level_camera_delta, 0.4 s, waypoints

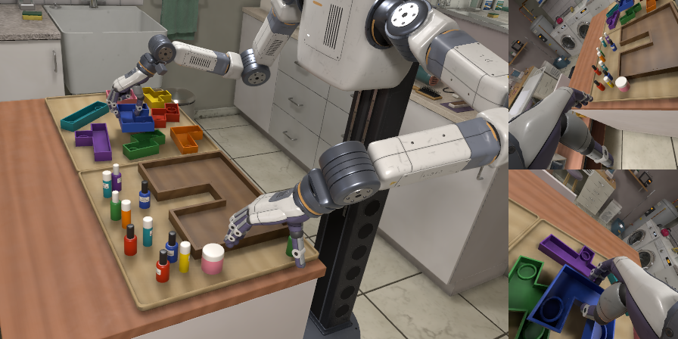R -319 625 1372, -1 100 1, -94 -1 -33, 41, tips 15 18 124, 24 74 126, 7 75 125, -10 41 58, -21 40 53. L 87 517 646, 0 100 0, 89 0 -47, 96, tips 15 12 123, 21 -106 124, 4 -106 125, -13 -107 122, -28 -104 102. Base. Camera 715, 6 49 87, 99 -12 0

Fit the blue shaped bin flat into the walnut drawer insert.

R552500409500493500486t503529493i498484497m499486496r499501498l500501499 L500500500 B500500500
